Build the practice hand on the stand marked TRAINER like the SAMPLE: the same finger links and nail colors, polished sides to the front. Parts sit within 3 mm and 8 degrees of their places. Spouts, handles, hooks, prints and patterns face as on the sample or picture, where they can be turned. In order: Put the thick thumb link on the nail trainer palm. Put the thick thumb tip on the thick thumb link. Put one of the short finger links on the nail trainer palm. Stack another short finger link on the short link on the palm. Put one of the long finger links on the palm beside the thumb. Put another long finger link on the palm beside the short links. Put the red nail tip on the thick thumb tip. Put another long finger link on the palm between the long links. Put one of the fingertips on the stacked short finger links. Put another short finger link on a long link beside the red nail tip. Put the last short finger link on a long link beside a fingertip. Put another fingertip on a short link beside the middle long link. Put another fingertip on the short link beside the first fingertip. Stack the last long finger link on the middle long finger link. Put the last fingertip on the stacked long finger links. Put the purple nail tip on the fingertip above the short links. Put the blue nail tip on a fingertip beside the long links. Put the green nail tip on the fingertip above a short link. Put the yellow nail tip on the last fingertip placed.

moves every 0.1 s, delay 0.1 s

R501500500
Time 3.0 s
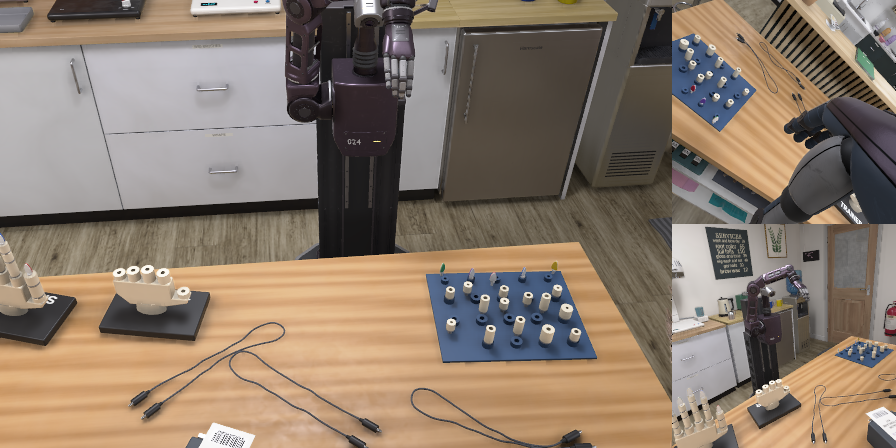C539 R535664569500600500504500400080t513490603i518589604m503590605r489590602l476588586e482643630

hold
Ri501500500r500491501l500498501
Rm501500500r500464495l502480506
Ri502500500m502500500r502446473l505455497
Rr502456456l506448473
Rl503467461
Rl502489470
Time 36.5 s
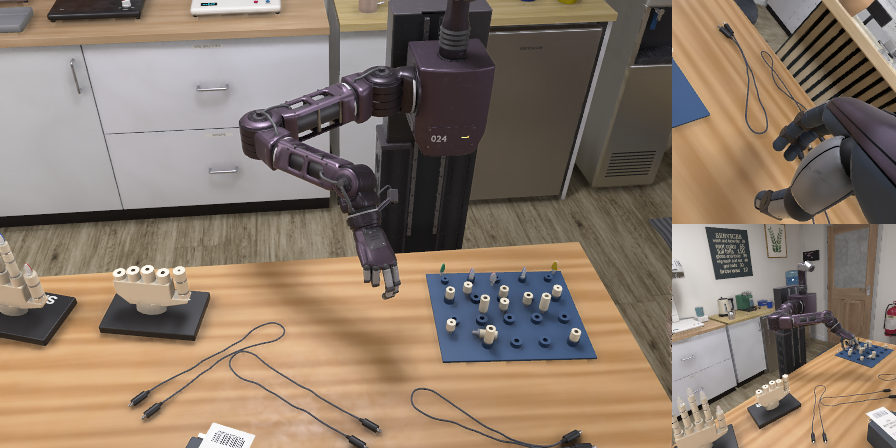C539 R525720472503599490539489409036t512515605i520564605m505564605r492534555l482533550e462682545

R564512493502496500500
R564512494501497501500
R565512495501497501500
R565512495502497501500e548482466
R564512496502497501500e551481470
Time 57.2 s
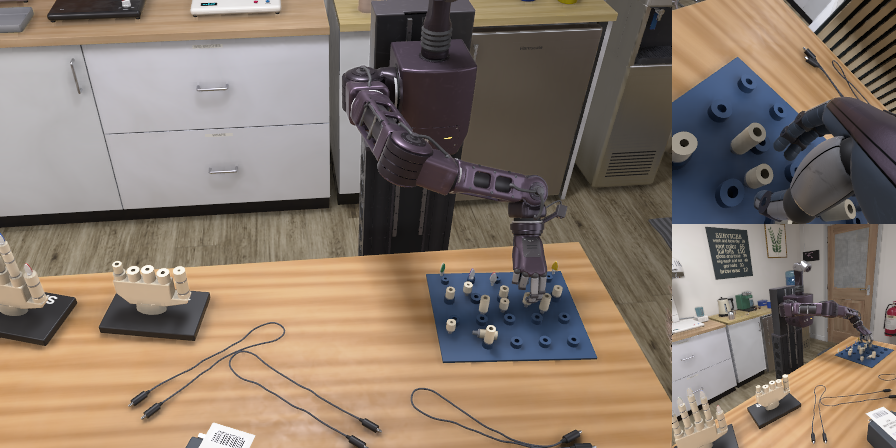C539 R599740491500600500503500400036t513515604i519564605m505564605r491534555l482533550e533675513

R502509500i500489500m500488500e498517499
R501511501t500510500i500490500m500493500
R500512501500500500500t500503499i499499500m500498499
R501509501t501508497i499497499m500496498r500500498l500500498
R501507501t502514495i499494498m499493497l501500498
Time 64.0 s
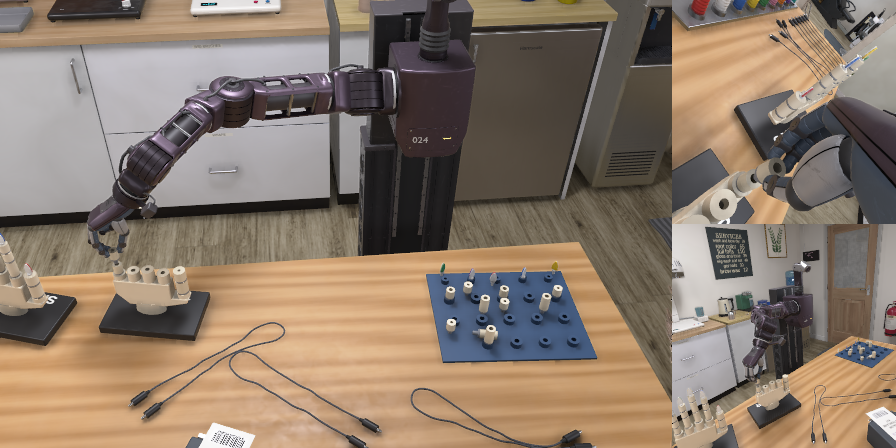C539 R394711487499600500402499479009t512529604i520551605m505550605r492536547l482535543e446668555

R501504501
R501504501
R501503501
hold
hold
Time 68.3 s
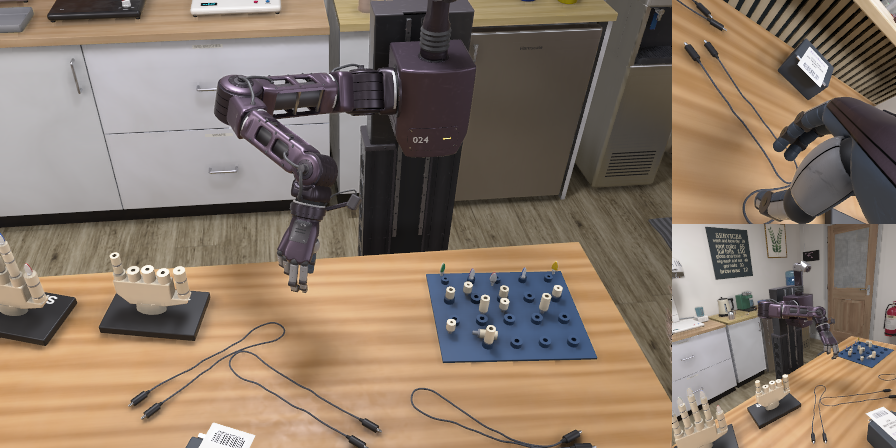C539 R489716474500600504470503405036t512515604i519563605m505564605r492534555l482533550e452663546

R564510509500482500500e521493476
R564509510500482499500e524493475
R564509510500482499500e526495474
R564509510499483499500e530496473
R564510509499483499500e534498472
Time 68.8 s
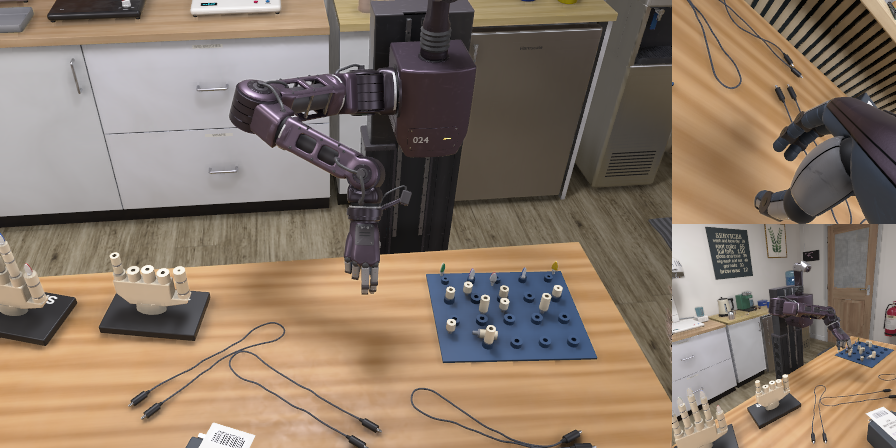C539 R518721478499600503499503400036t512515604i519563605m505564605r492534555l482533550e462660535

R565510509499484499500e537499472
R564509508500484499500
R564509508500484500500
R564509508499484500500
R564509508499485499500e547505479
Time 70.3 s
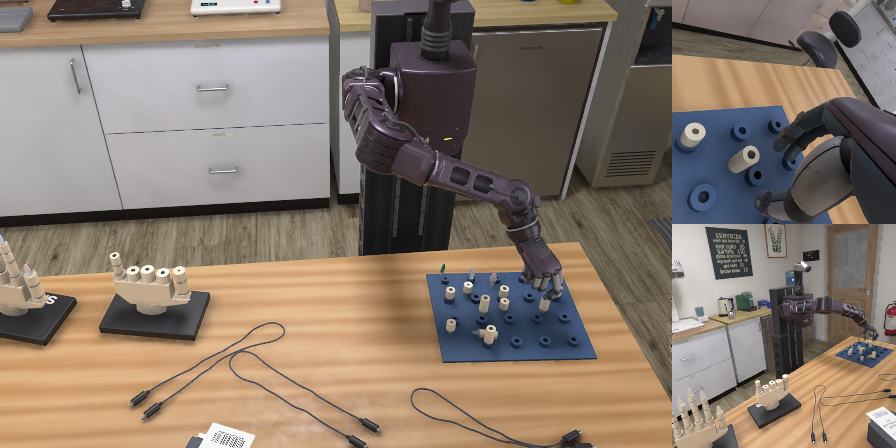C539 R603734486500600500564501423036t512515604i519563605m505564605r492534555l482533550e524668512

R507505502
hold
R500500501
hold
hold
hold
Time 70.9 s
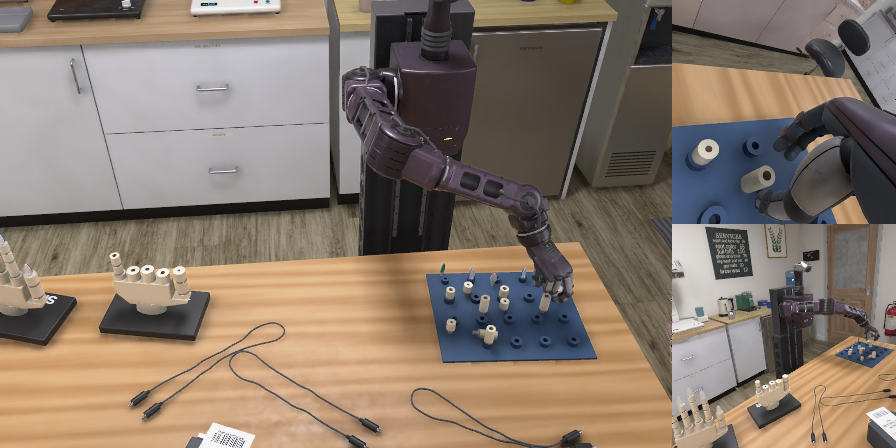C539 R607737487500600501567501426036t512515604i519563605m505564605r492534555l482533550e527671512

hold
R499500501
hold
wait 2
R501506501t500506500i500495500m500495500
R502513501t500512500i500489500m500488500
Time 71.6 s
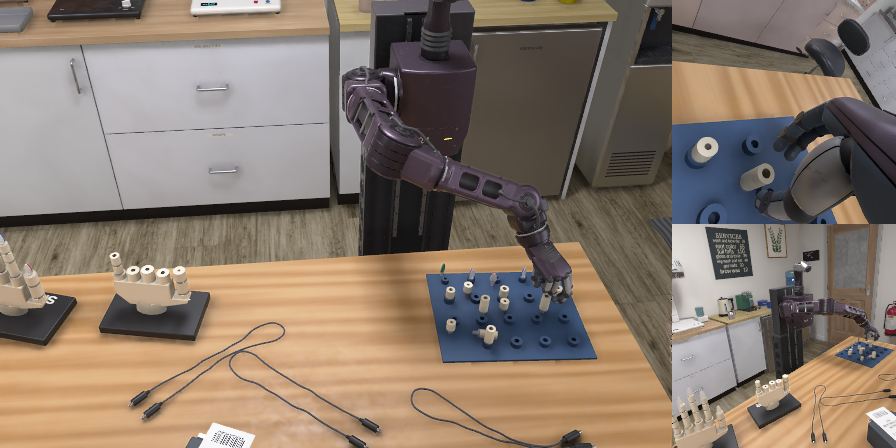C539 R606737487500600500567501426036t512515604i519563605m505564605r492534555l482533550e527671512

R502517501i500489500
R501514501t500508500i500492500
R501508501t501504499i500498499m500498499l500500499
Rt501509497i500496498m500496498r500500498l500500498
Rt502514495i499493498m500494497l501500498
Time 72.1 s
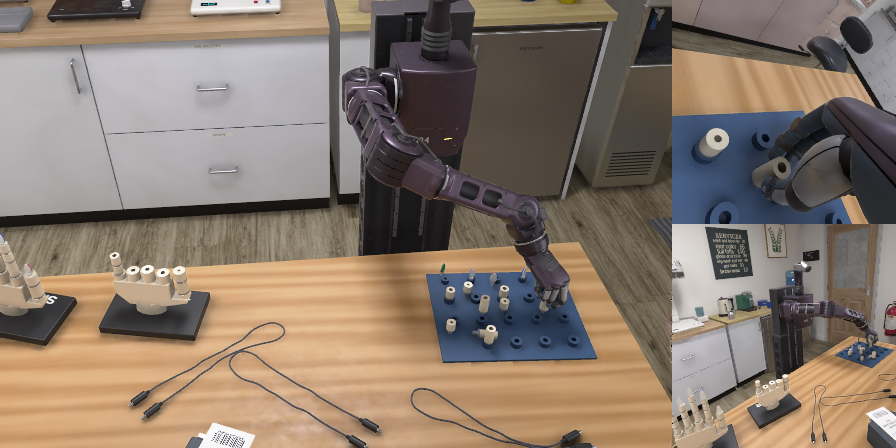C539 R607742487500600501567501426013t512527604i520552605m505552605r492534555l482533550e528675512

Rr500500497l501500498
Ri499492498l501500498
R500499501m499494498r500500498
R500493501r500500498l500500498e498491501
R499486500t501512496i498492497r500500498l500500498
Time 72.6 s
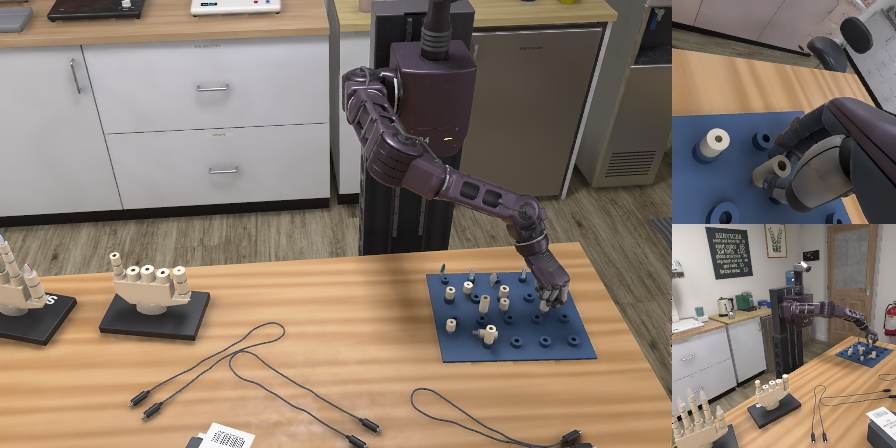C539 R607742487500600501567501426010t513529603i520552605m505551604r492534552l483533547e528675512

R492481499
R482481499500501500500t501513496m500494498r500500498l500500498
R468478497500503500500
R457476495500504500500
R449473493500504500500r500501499l500501499e452477504
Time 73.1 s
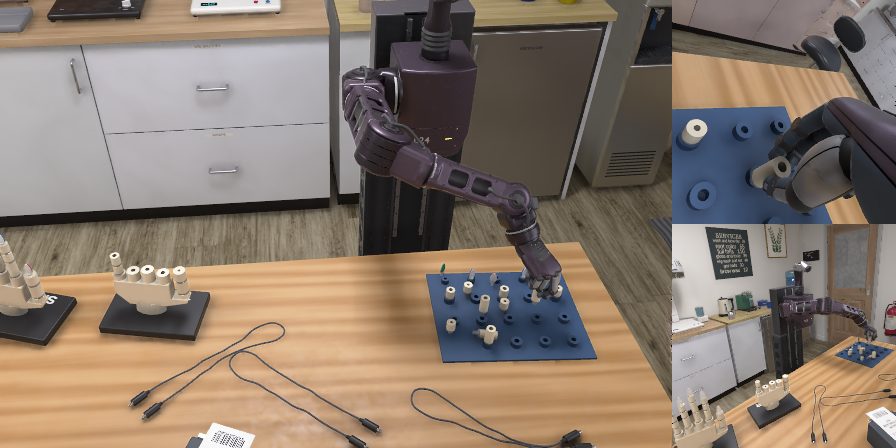C539 R599734486500600500565500424010t512528604i519552605m505550605r492533549l482533544e522669512

R445473493500503500500e449476508
R444473493501503501500
R443474493501504501500
R442475492501504501500m500494497r499501499l500501499
R443476492500503501500
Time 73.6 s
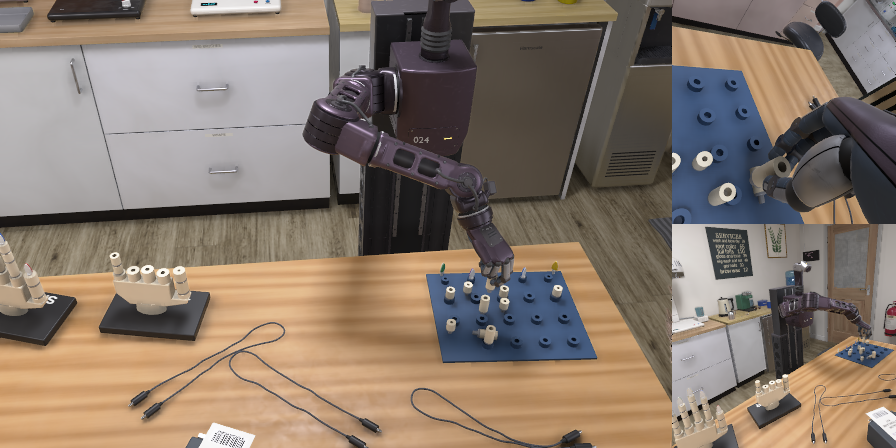C539 R573722482500600501561501421010t512528604i519552605m505550605r492534548l482534543e498659515

R443477491501503501500e452491523
R442478490501503501500e455493525
R442481490501503501500t502512496i499493498m500495497r500501499e457497526
R441483490500503501500t501510497i499494498m500496498e459501527
R440485490t501508498e462505527
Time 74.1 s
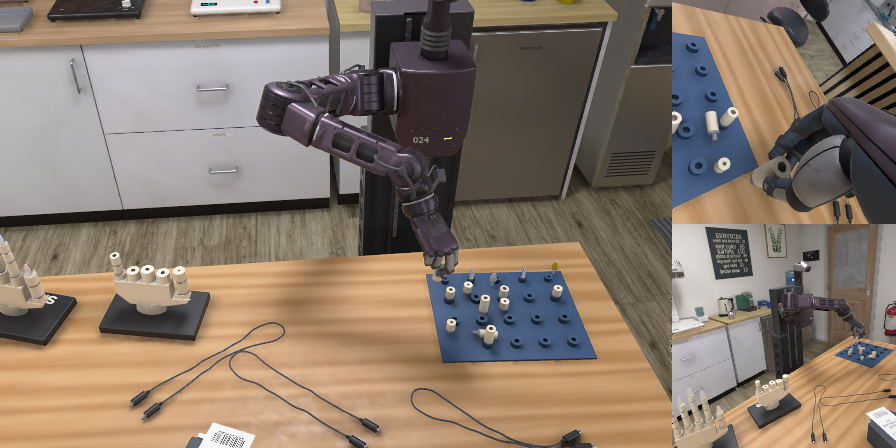C539 R545712477499600502557502418010t512528604i519552605m505550604r491536547l482535542e475656526

R440486490500502501500e465507527
R439489492501502501500e468510526
R439490493501502501500t501509497i500495499m500497499e470510527
R438493495501502501500
R438494497500502501500t501510497
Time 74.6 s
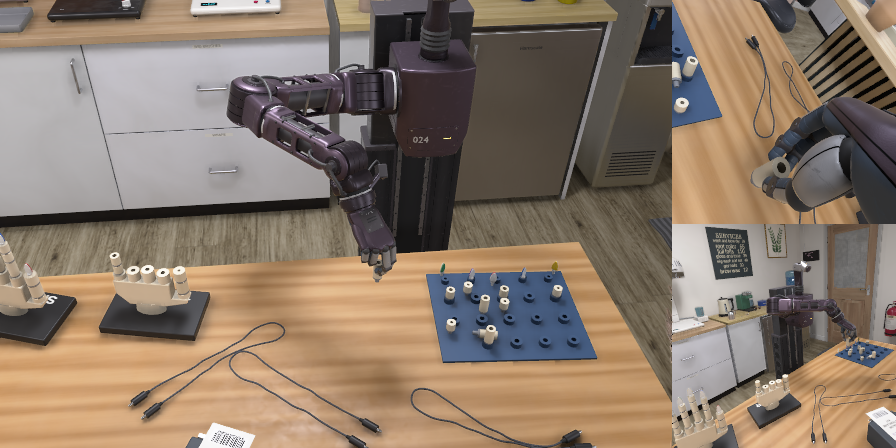C539 R516706473499600503554503416010t512528604i520552605m505550604r491536547l482535542e459659538

R438496499500503500500t501509497m500496498
R438497501500503500500i499494498
R438498503500503500500
R437498505500503501500e485510523
R438499507500503501500e487509522
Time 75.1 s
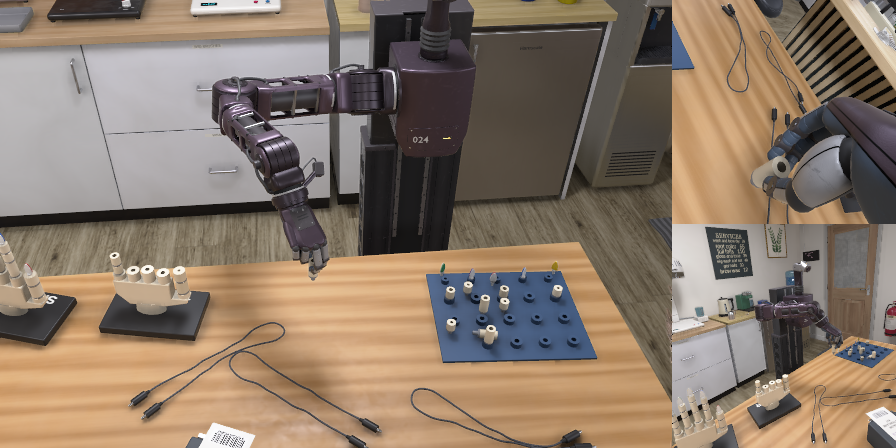C539 R487705473500600503550502414010t512528604i520551605m505550604r491536547l482535542e449666550

R439499508499503501500t501510497e488510522
R439500509499504500500t502512496i498493498m500495498e490510519
R439500510500504500500
R438500511500504500500t502513496m500494497
R438500511500503501500t502514495i499491497m500493497
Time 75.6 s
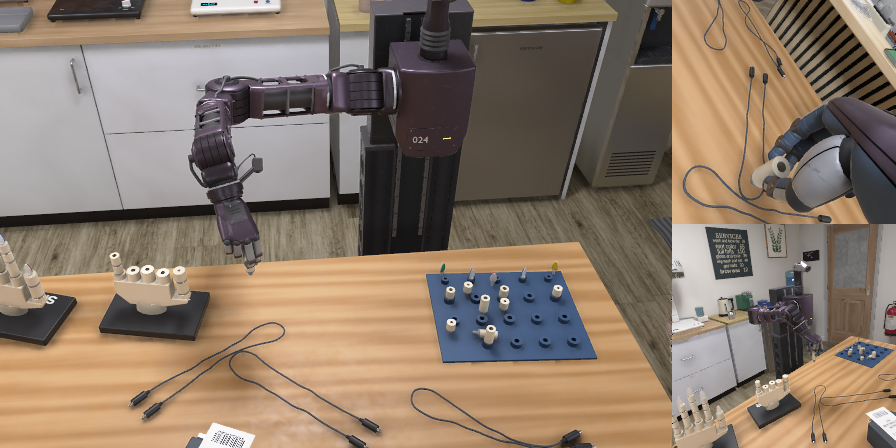C539 R457705476500600502546502411010t512528604i519551605m505550604r491536547l482535542e443671560

R439501512500504501500
R439500512499504501500
R442501512499504500500
R447501512499503500500
R456502510500503501500
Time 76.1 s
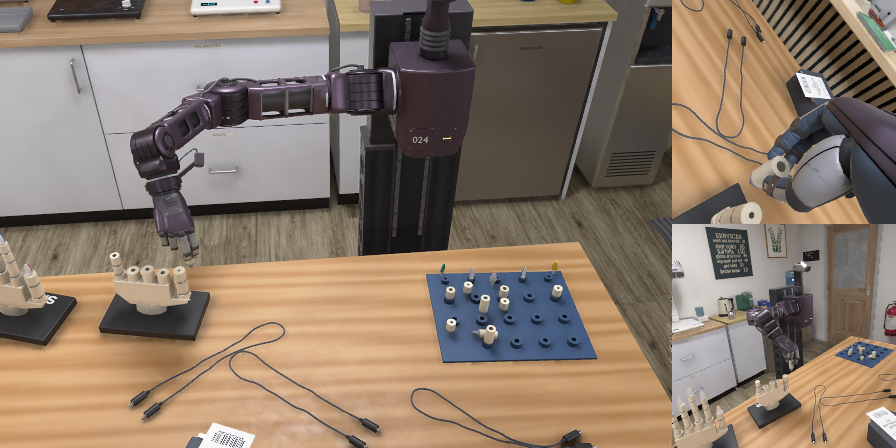C539 R428705482500600501540501408010t512528604i520551605m506550604r491536547l482535542e442673562

R465502508
R477505506500502501500
R488506503
R496505502t501509498i499494498m499495498
hold
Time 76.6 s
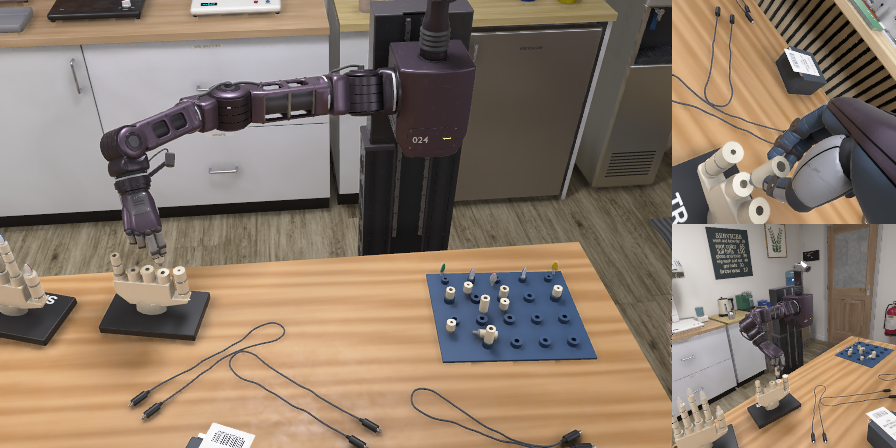C539 R415708484500600500538500407010t512528604i520551605m506550604r491536547l482535542e445672557

hold
Rt502510497m500496498
hold
hold
hold
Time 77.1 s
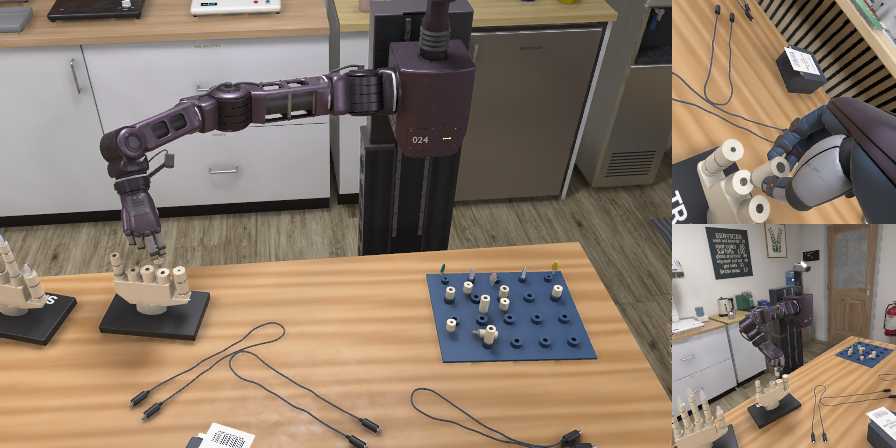C539 R415708484500600501538501407010t513528604i520551605m505550604r491536547l482535542e445672556

R503499501
hold
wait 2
R502503500501500499500
R502507500502500498500
R502509500503500498500
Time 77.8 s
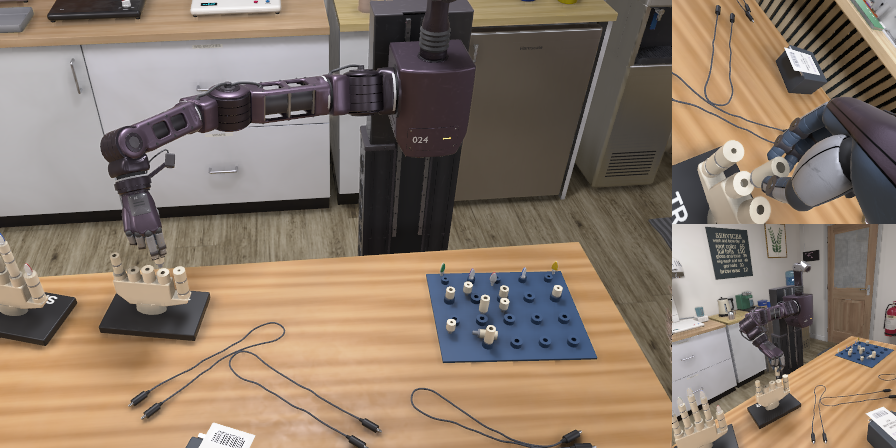C539 R415708484500600501538501407010t513528604i520551605m505550604r491536547l482535542e445672556

R501509500502500498500
R501507501
R502505501
R502504501
R502504501
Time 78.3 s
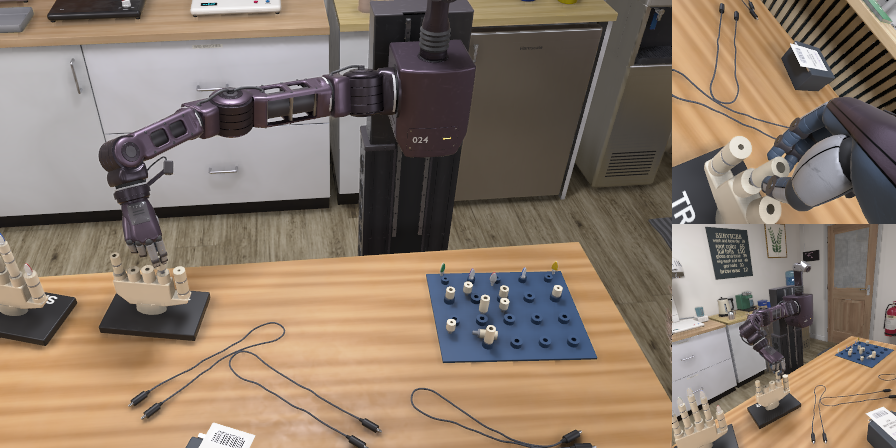C539 R415712484503600503538502407010t513528604i520551605m505550604r491536547l482535542e446674553

hold
hold
Rt501512496i498493498
Rt501513496m500495498
Rt502515495i498492497m500494497
R501502501i499491497
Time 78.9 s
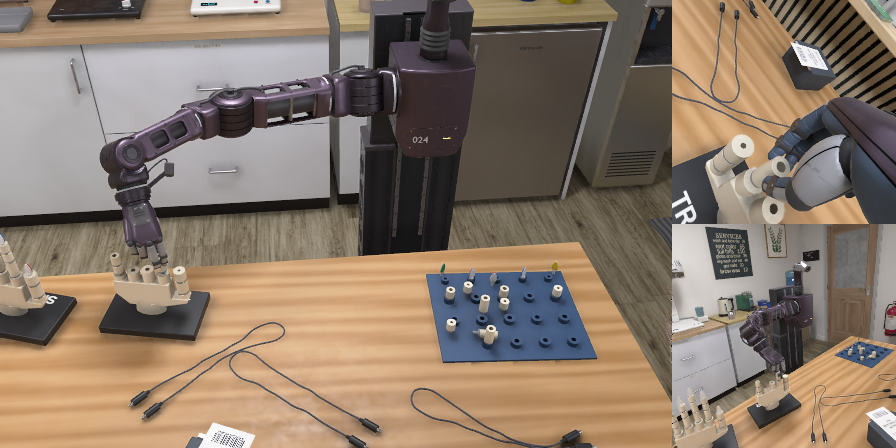C539 R416713484503600503538502407010t513528604i519551605m505550604r491536547l482535542e446674554

R501504501
R501506501
R501506501
R501506501
R502506501
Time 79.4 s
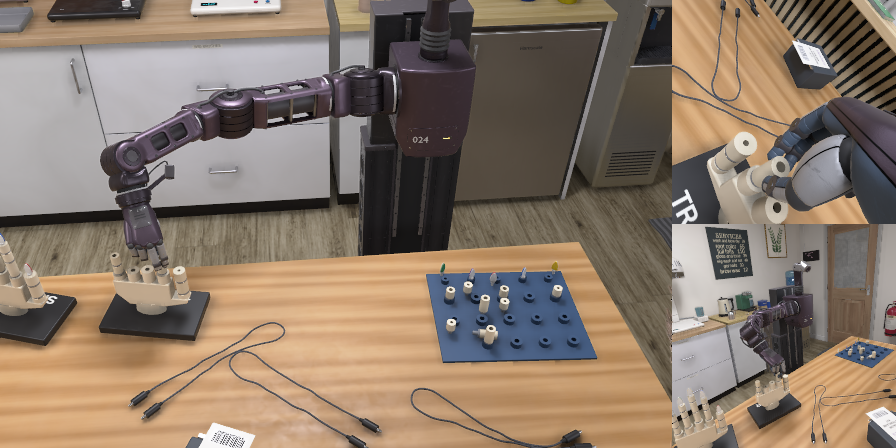C539 R415715484503600503538502407010t513528604i520551605m506550604r491536547l482535542e446675554

hold
R501505501500500500500
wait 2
R501503501t501511497i499494498m500495499
R501501501t500504499i500498499m500498499
R501500501t500499500i500501500m500501500
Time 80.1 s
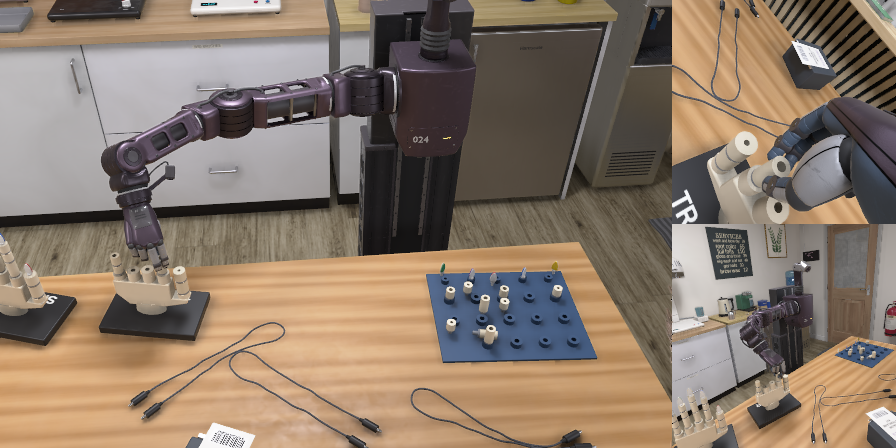C539 R416715484503600503537501407010t512528604i520551605m506550604r491536547l482535542e446675554

R501499500t500497500i500503500m500503500
R502492500t500495500i500505500m500505500
R504484500t500487500i500512500m500513501r500499503l500499503
R514478498t500489500i500510500m500510501e497489505
R526477495t500493500r500499506l500498505
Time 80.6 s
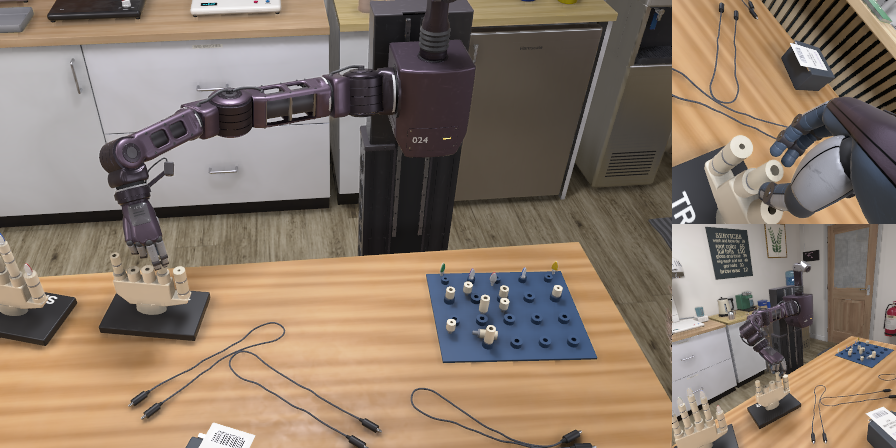C539 R416712484503600503538502407028t512519604i520560605m506559605r491535548l482534544e446674554

R542481491500499500500m500502500r500499503l500499502
R552485488
R560490486499499500500r500500502l501500501
R563494486499499500500
R564498487r500500502
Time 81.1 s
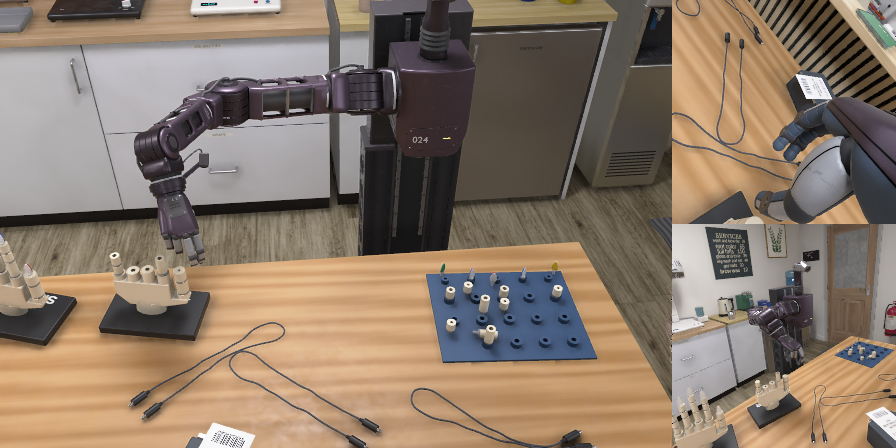C539 R437704479502600503538502408036t512515604i520564605m506563605r492534553l482533547e443672560

R564501488499499500500r500500502l500500501e502495496
R564504490l500500501
R564506493l500500501
R563509497l500500501
R563513500l500500501
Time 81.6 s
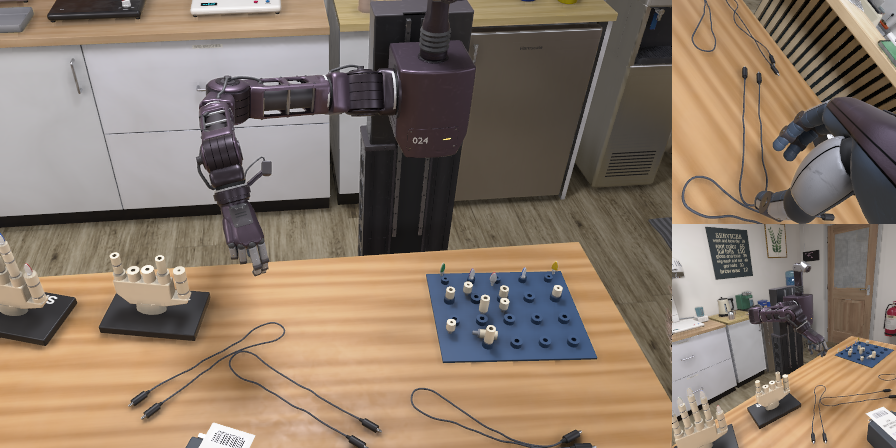C539 R466706474501600502539501408036t512515604i520564605m506563605r492534555l482533549e444670559

R562516505499500500500
R561519509499501500500
R559521512e506496488
R559522513e509493484
R559521513500501500500
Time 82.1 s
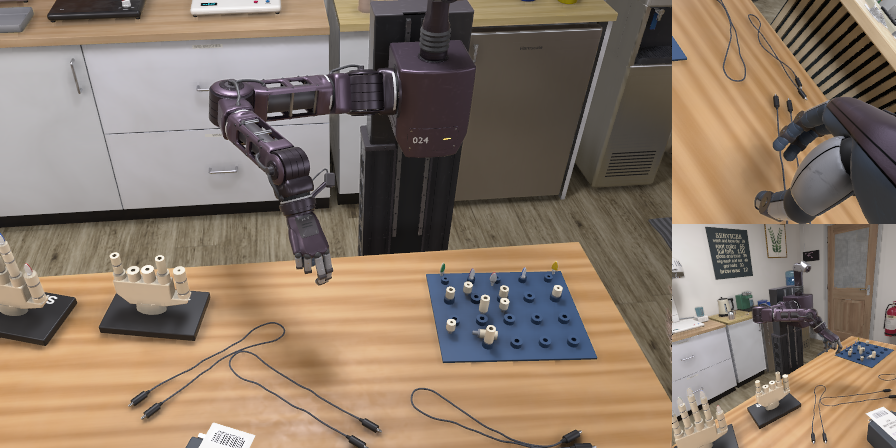C539 R494714477501600501539500408036t512515604i520564605m506563605r492534555l482533550e446669554

R560521513
R561519511499501500500
R562517510
R562515508e533494462
R562514507e538495461
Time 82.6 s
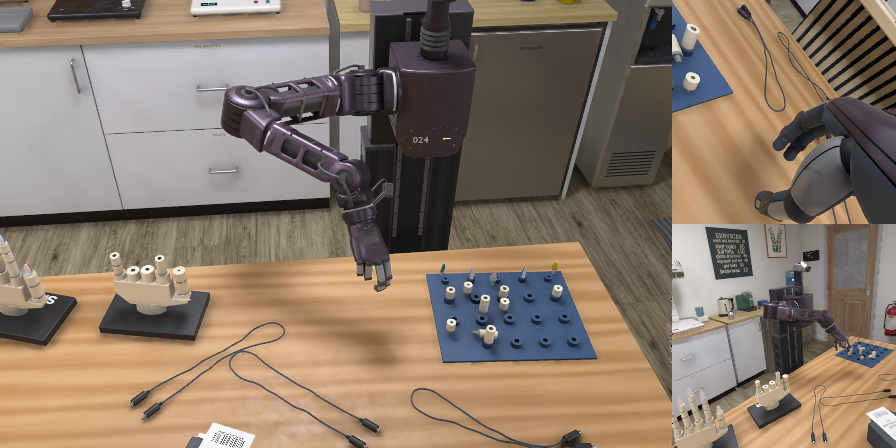C539 R522723482500600500538500407036t512515604i520564605m506563605r492534555l482533550e455666541

R562514506500501500500e543497461
R563513506e548500462
R563513505
R562511504
R560512504
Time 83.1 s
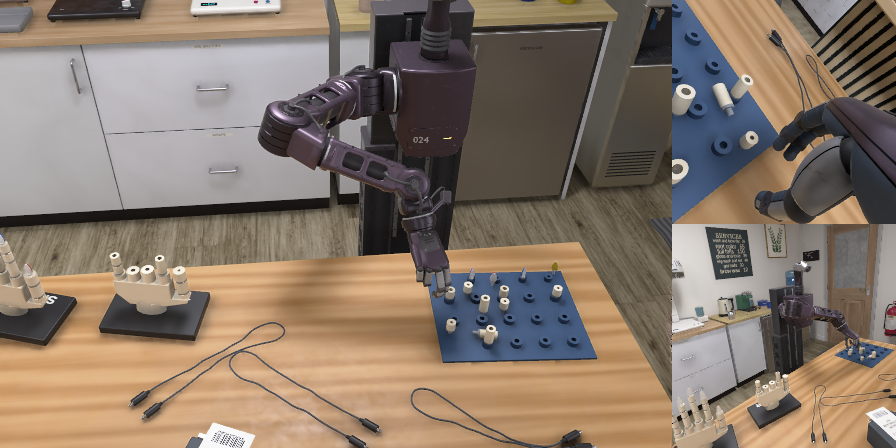C539 R550730484500600500537500407036t512515604i520564605m506563605r492534555l482533550e476665523

R556510504e551506479
R547509504500499500500
R539508503
R526508502
R516508501499500500500
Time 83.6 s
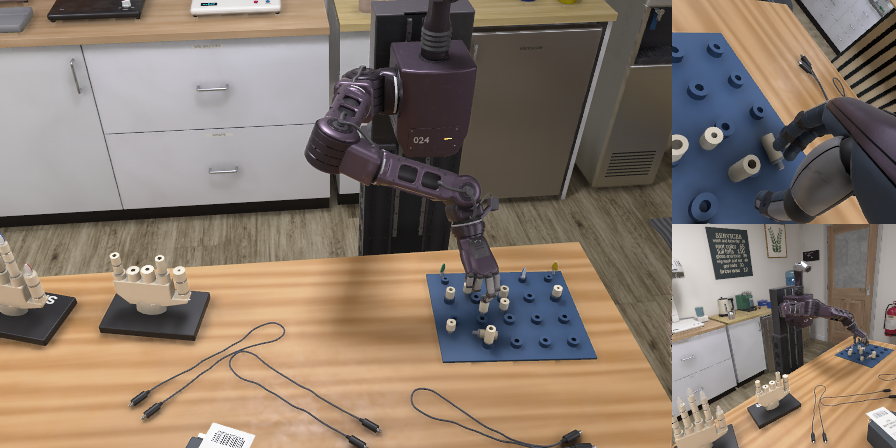C539 R573735485500600501538501407036t512515604i520564605m506563605r492534555l482533550e498668513

R507506501
hold
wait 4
R500499501
hold
hold
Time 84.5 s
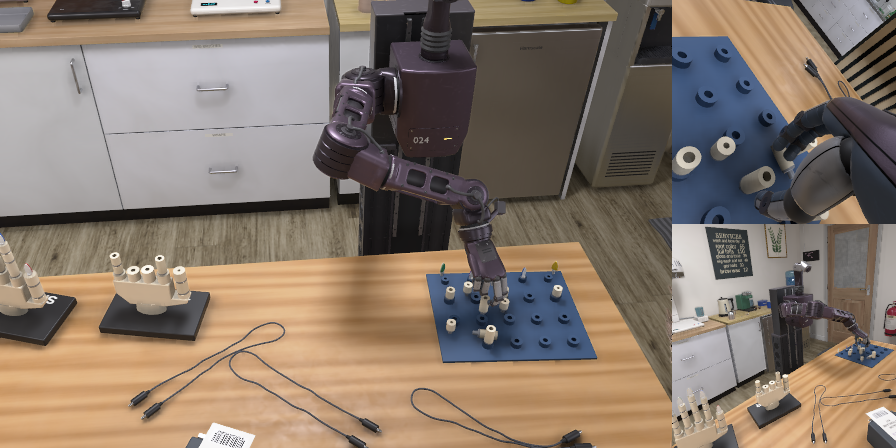C539 R576737485500600500538500407036t512515604i520564605m506563605r492534555l482533550e502670512

R500500501
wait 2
R501507501t500512500i500489500m500488500
R501513501i500488500
R501517501t500512500i500488500m500488500
R501514501t500504500i500495500
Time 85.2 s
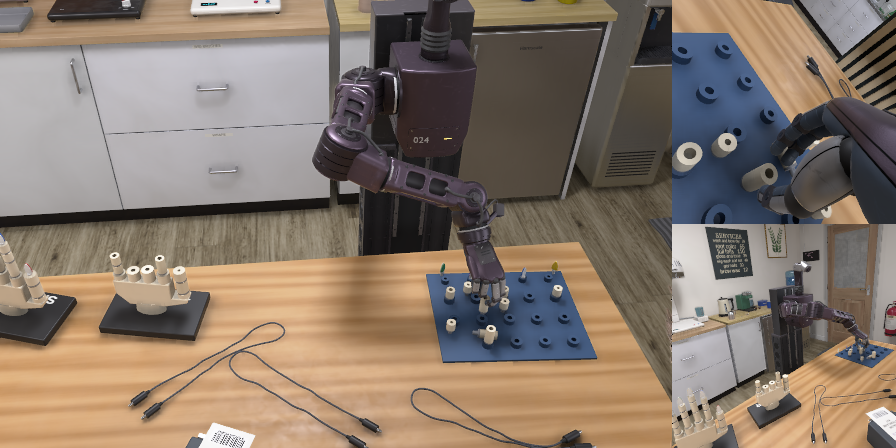C539 R575739485500600500538500407020t512522605i520556605m506555605r492534555l482533550e502672512

R501508501t500503500i500496500
Rt501504498i499498499m499499499
Rt501511496i499496498m499497498r500500498l501500498
Rt502516494i498494497m499494497
Ri499493498r500500497
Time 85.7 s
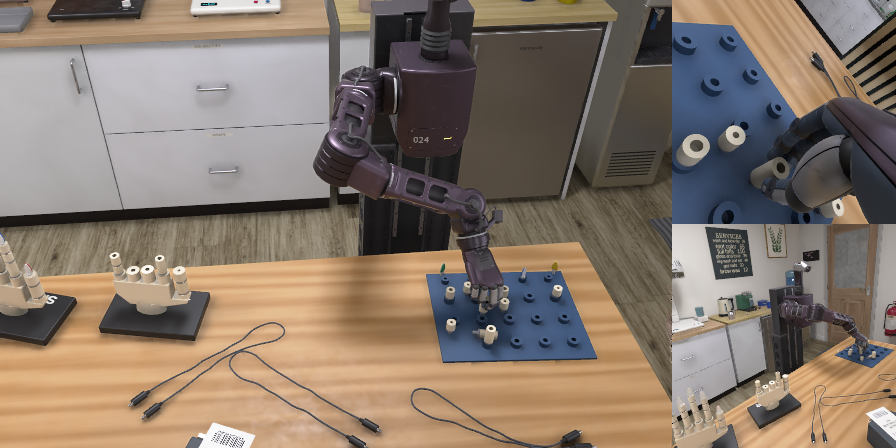C539 R575742485500600500538500407011t512527604i520551605m505550605r492534555l482533549e503674512

R501500501t502513496l501500498
R501494501i499492498r500500498e500491501
R499487501r500500498l500500498e500489501
R492483501e491487503
R482483500500501500500r500500498l500500498e481488505
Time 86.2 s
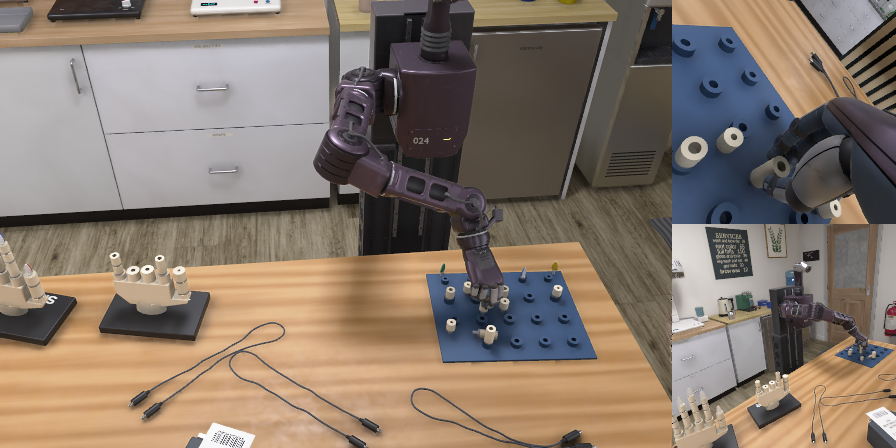C539 R575741485500600500538500407009t512528604i520551605m505549604r492534552l483533546e503672512

R467484500501501500500
R455482499501502501500t501513496r500500498l500501498
R446481499501502501500
R443480499501502501500e448486525
R442480499502502501500r500501499l500501499e447486530
